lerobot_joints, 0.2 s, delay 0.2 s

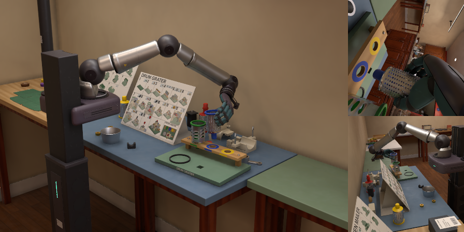R joints 41 71 13 52 114 -101 -116, 384 -435 1069, -83 18 -52, -22 -98 2, 56, tips 15 8 124, 21 79 126, 4 78 125, -13 75 122, -28 78 109. Torso joints 850. Base. Camera -1103 -1706 1759, 66 68 -32, 72 -70 0
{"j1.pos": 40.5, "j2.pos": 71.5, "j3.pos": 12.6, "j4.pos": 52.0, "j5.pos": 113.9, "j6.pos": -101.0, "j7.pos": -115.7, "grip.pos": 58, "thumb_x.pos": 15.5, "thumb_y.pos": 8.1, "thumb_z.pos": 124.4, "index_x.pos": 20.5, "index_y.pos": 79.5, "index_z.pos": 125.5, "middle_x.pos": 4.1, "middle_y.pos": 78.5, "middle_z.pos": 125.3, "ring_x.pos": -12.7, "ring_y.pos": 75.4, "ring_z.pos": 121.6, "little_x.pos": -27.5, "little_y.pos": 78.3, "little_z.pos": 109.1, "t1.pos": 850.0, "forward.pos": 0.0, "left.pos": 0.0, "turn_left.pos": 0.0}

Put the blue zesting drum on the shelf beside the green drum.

{"j1.pos": 40.2, "j2.pos": 75.3, "j3.pos": 12.4, "j4.pos": 50.1, "j5.pos": 113.0, "j6.pos": -100.2, "j7.pos": -115.9, "grip.pos": 43, "thumb_x.pos": 14.9, "thumb_y.pos": 38.3, "thumb_z.pos": 119.5, "index_x.pos": 20.2, "index_y.pos": 62.0, "index_z.pos": 122.6, "middle_x.pos": 3.8, "middle_y.pos": 68.2, "middle_z.pos": 122.5, "ring_x.pos": -12.4, "ring_y.pos": 71.7, "ring_z.pos": 120.9, "little_x.pos": -27.4, "little_y.pos": 78.0, "little_z.pos": 109.2, "t1.pos": 850.1, "forward.pos": 0.0, "left.pos": 0.0, "turn_left.pos": 0.0}
